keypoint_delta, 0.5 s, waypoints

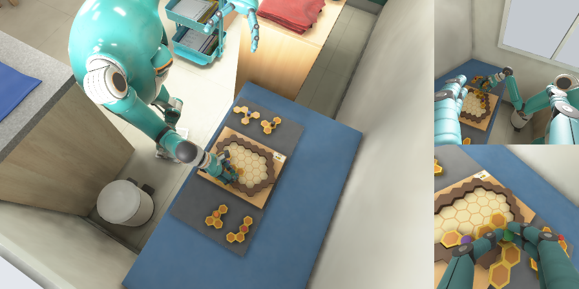R 57 908 242, 67 73 -11, 19 -32 -93, 7, tips 0 -13 145, 12 10 145, -12 13 147. L 41 557 566, -34 29 -89, -94 -19 29, 126, tips 0 75 145, 12 -74 147, -12 -74 147. Base. Camera 1017, 0 93 37, 100 0 0

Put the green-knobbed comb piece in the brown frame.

R555501492487496573501500595t500507497i500499500m500490496 L500500500 B500500500
